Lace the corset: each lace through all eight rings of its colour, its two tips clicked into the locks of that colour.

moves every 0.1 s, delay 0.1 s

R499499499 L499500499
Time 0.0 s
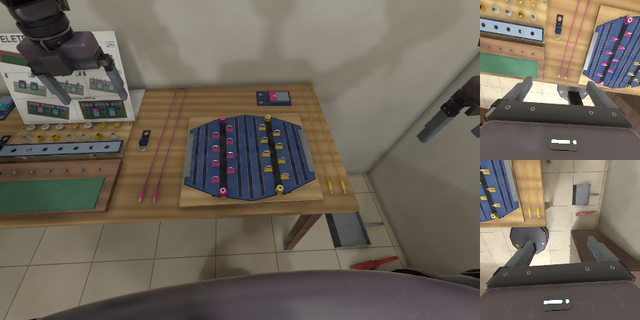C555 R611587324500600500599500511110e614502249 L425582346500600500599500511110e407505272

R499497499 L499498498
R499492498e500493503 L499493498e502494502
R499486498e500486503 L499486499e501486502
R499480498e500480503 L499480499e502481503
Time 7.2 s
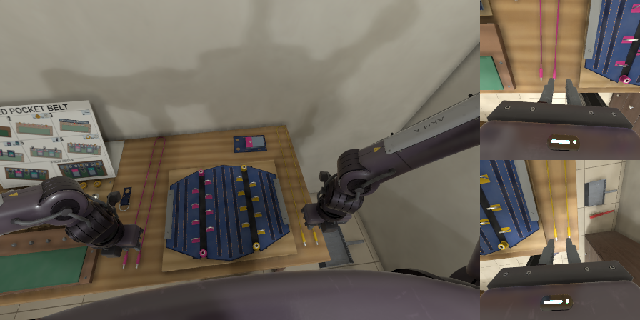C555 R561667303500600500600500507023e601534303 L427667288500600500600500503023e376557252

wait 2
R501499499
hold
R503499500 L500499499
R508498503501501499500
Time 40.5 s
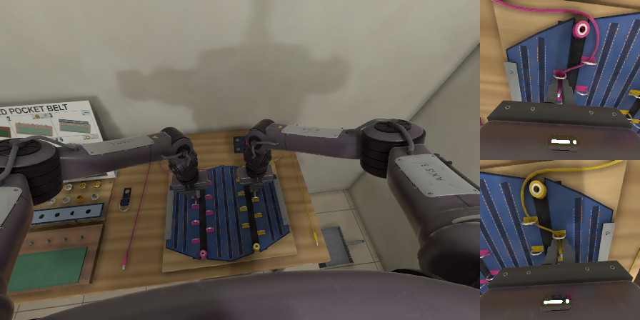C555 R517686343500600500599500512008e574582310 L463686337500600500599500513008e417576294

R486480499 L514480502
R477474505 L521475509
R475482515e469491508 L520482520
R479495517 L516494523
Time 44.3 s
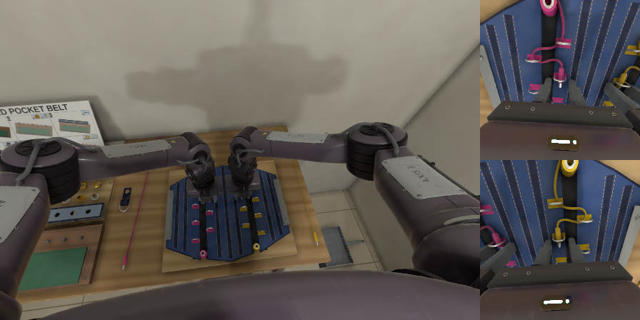C555 R506686336500600500599500512034e567584310 L476686332500600500599500513034e423578296

L500499499
hold
hold
hold
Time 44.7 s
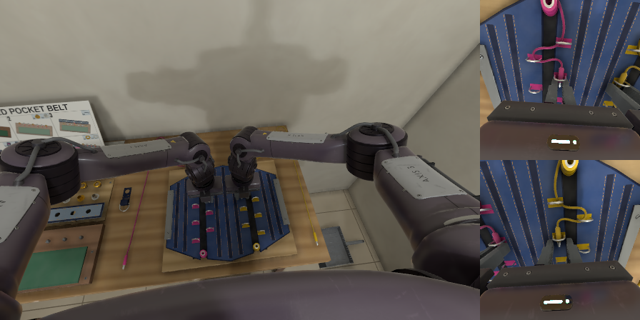C555 R506686336500600500599500512019e567584311 L476686332500600500599500513008e423578296

hold
hold
R501499498 L500499497
R502499485e504497501 L502499486
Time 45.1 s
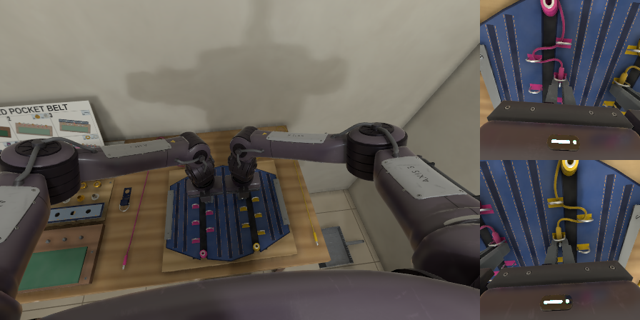C555 R506686335500600500599500512008e568584310 L476686332500600500599500513008e423578296

R503499472e509500499 L503499474e494499498
R503499477 L502499478e496499499
R502499490
hold
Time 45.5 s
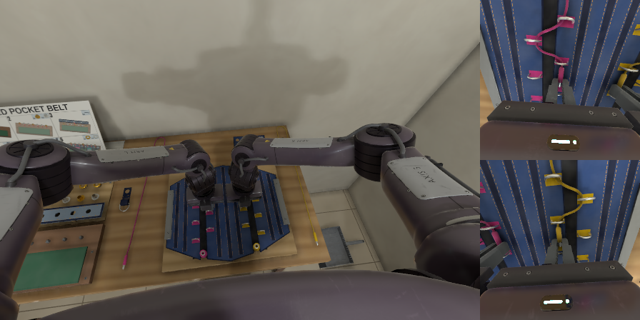C555 R507686328500600500599500512008e571584310 L477686325500600500599500513008e420578295

hold
hold
hold
R500499499501500500510 L500499498500501500510
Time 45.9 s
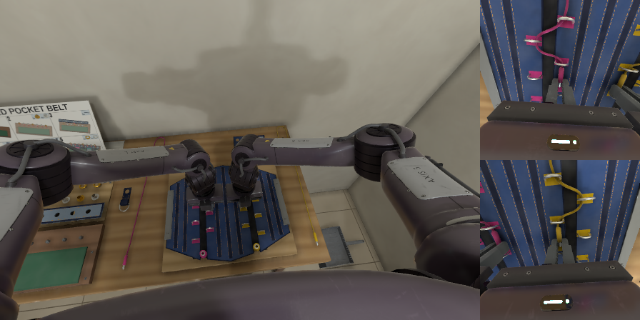C555 R507686328500600500599500512008e571584310 L477686325500600500599500513008e420578295

hold
L500499499
hold
hold
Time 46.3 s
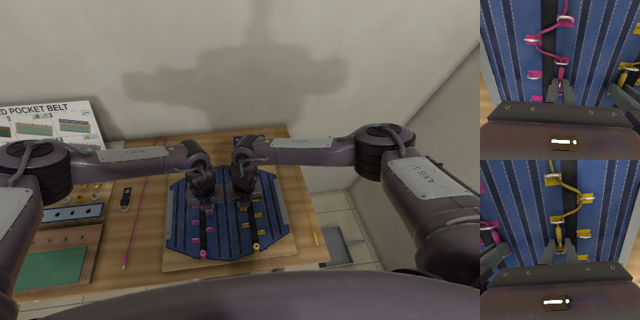C555 R507686328500600500599500512018e571584310 L477686325500600500599500512014e420578295

hold
R500499504 L500499505
R498499517 L498499517
R497500522 L497500521
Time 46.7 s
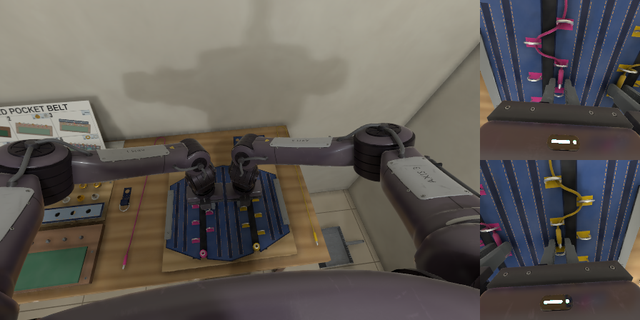C555 R506686332500600500599500512018e569584311 L476686329500600500599500512018e422578296

R498500513 L498500511
hold
L501498498
hold
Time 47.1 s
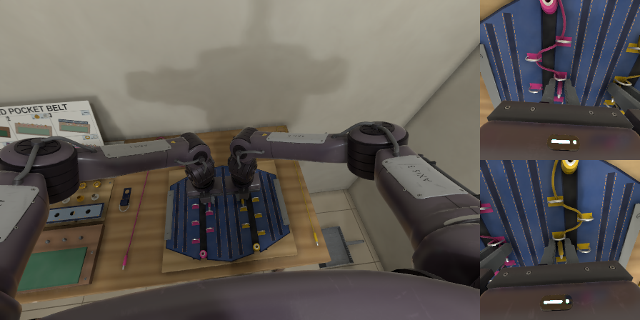C555 R506686334500600500599500512018e568583310 L476686331500600499599500512018e423578296

L500499499
hold
R500500500
R500500500
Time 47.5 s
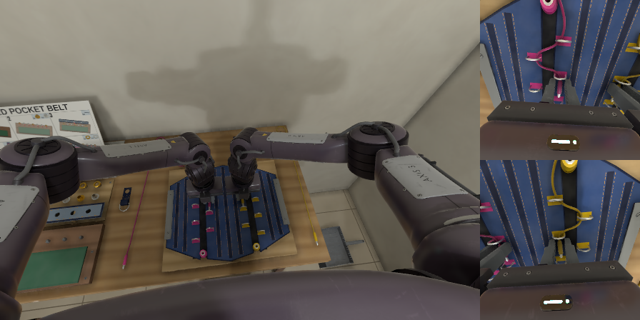C555 R506686335500600500599500512018e568583311 L476686332500600500599500512018e423578296

hold
hold
hold
R501499499500500500482 L500499499500500501482
hold
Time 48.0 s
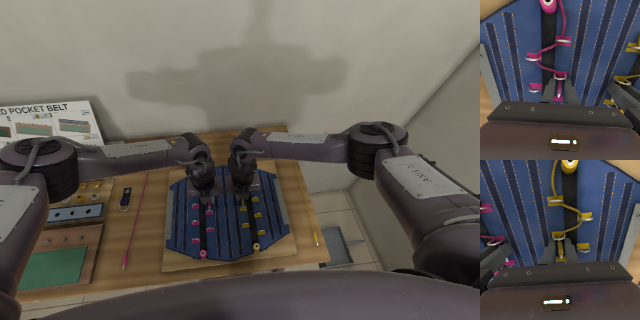C555 R506686335500600500599500512018e568583311 L476686331500600500599500512018e423578296

hold
hold
hold
hold
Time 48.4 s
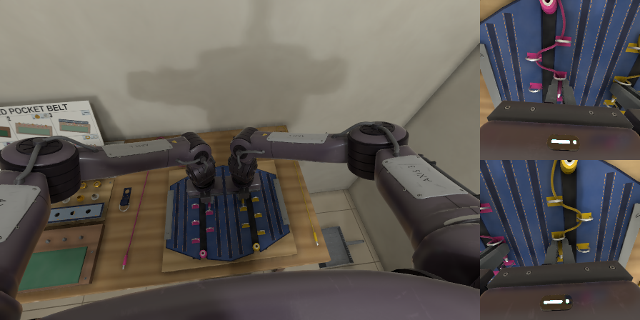C555 R506686335500600500599500512009e568583311 L476686331499600500599501512008e424578296

R501498499 L499498498
R509487501 L490487498
R519475504 L481475499
R522478514 L477478508
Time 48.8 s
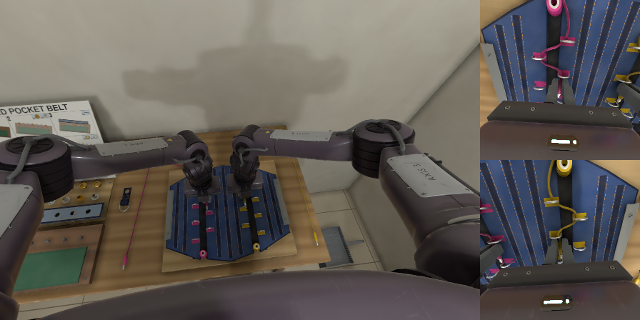C555 R509683336500600500599500512008e570582311 L473682331499600500599501512008e421576296

R519488523 L476489518
R514499520 L481499516
R510506512 L488505509
R505511504 L494511502e504503501
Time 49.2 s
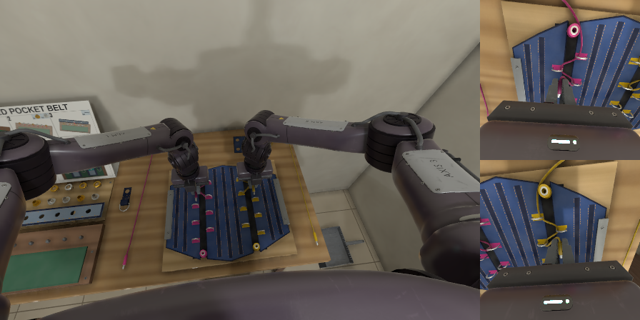C555 R517680344500600500599500512008e575579311 L464679337500600499599501512008e416573294

R502513499e492504500 L498514498501500500500e506505501
R501512495 L500512496
R501510494 L500509494
R502506485 L502505485
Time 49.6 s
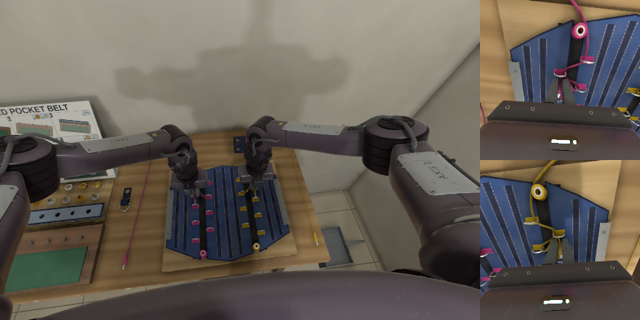C555 R517685344500600500599500512008e574580311 L463684337500600500599500512008e417575295

R503501476 L503501476
R502499480 L503499480
L501499491
R500499498
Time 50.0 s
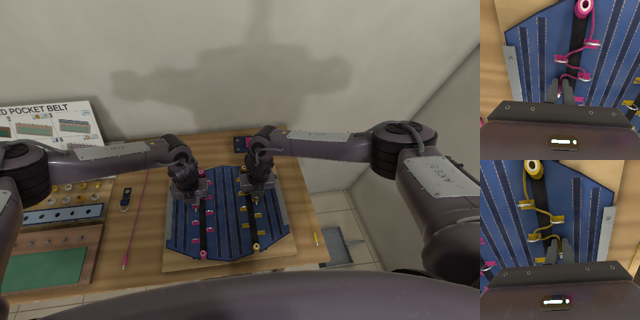C555 R518686337500600500599500512008e578582310 L464685330500600501599500512008e414576293

hold
hold
hold
hold
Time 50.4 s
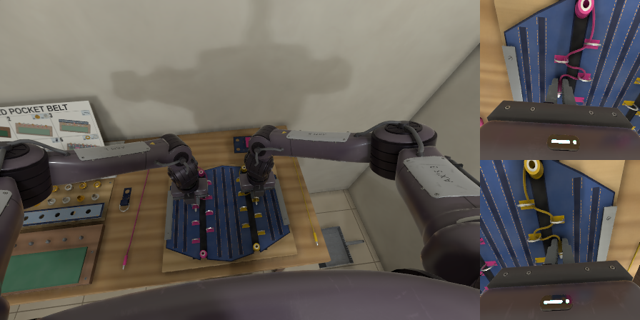C555 R518686336500600500599500512008e578582309 L464685330500600500599500512008e414576292

hold
hold
R500499499
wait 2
R500499499500500500526 L500499498500500500526
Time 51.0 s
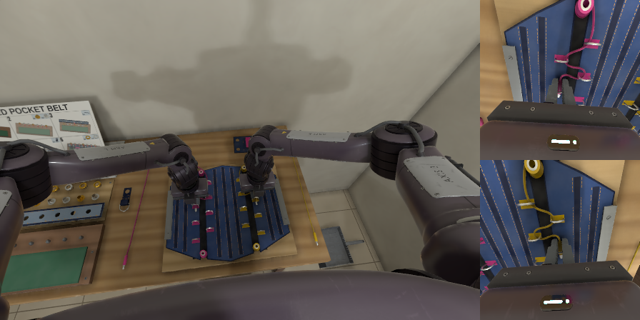C555 R518686336500600500599500512008e578582309 L464685330500600500599500512008e414576292

hold
hold
hold
hold
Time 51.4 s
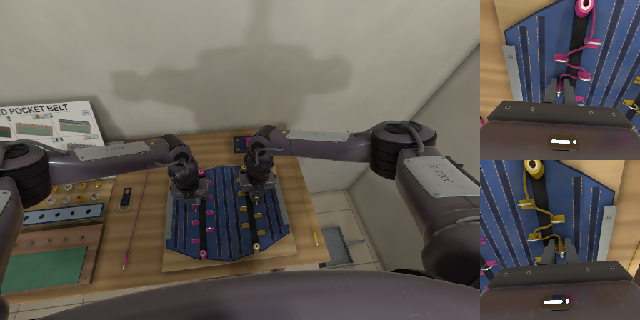C555 R518685337500600500599500512027e578582309 L464685330500600500599500512019e414576293

hold
hold
hold
R501500492 L501500493
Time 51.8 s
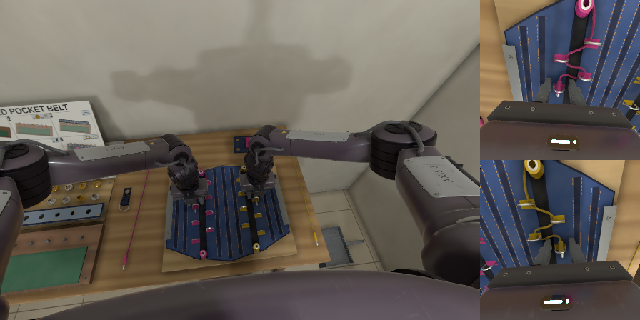C555 R518685337500600500599500512034e578582309 L464685330500600500599500512034e414576293

R503502480 L503502481
R504502477 L503502477
R502500486 L502500486
hold
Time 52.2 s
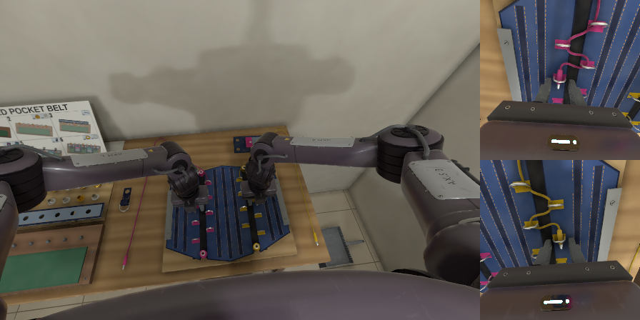C555 R519686330500600500599500512034e581583308 L465686323500600500599500512034e411577291

hold
hold
hold
R500499499500499500466 L500499498500500500466
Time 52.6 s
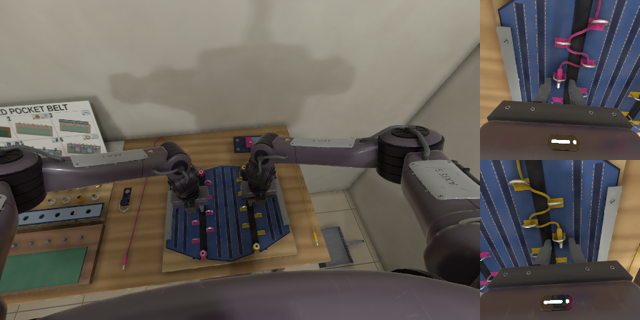C555 R519686330500600500599500512034e581583308 L465686323500600500599500512034e411577291

hold
hold
hold
hold
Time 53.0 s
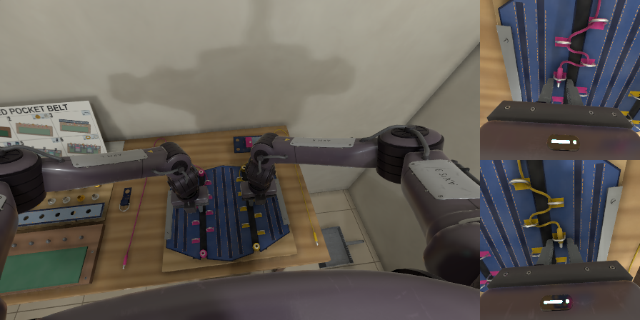C555 R519686330500600500599500513021e581583308 L465686323500600500599500512019e411577291

hold
R500499497 L500499498
R502499486e503499500 L501499486e497498499
R504499474e508500498 L503499474e493499497
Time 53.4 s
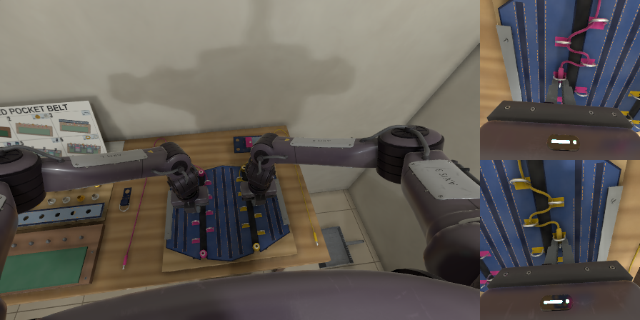C555 R519686329500600500599500513008e581583308 L465686322500600500599500512008e411577291

R503499478 L503499479
L501499491
hold
R499500500
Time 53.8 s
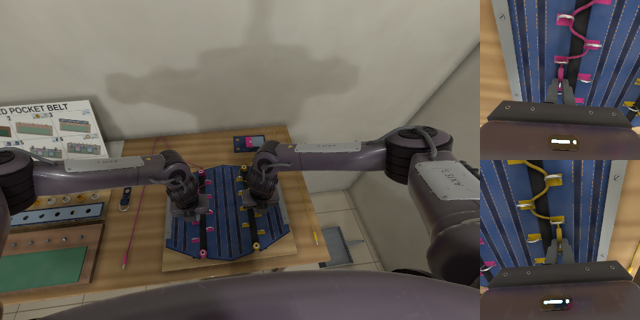C555 R520686323500600500599500513008e584582308 L466685316500600500599500512008e409576290

hold
hold
hold
R501499498500500500510 L500499499500500500510
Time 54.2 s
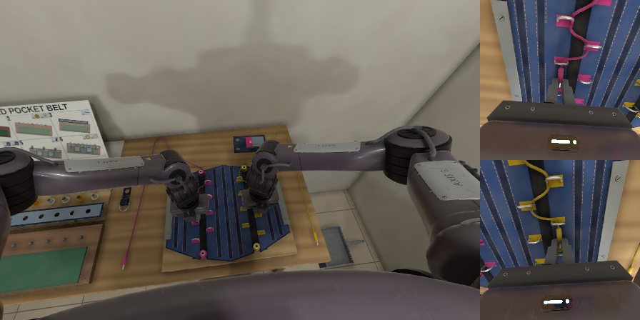C555 R519686322500600500599500513008e584582307 L466686316500600500599500512008e409576290

hold
hold
hold
hold
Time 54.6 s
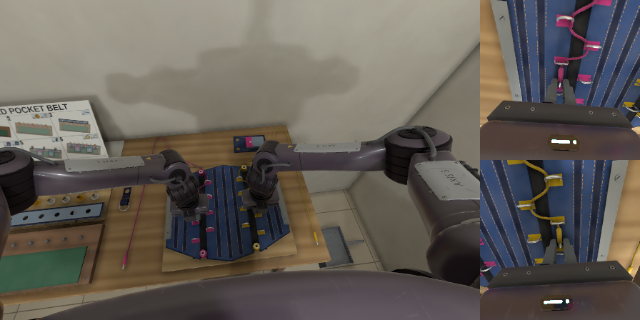C555 R520686322500600500599500513019e584582307 L466686316500600500599500512017e409576290

hold
R499499505 L500499504
R498500517 L498500516
R497500521 L497500520
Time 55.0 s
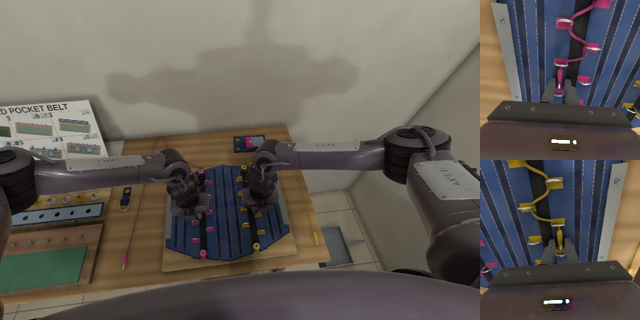C555 R519686324500600500599500513018e583582308 L466686318500600500599500512018e409576290

R499499513 L499500511
L500499502
hold
R500499498
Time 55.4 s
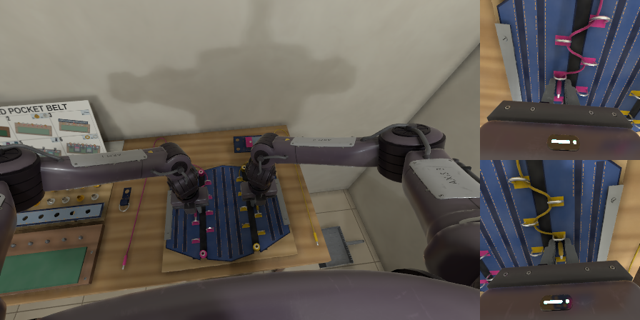C555 R519686329500600499599500513018e581582308 L465686322500600499599500512018e411576290

hold
hold
R500500500
hold
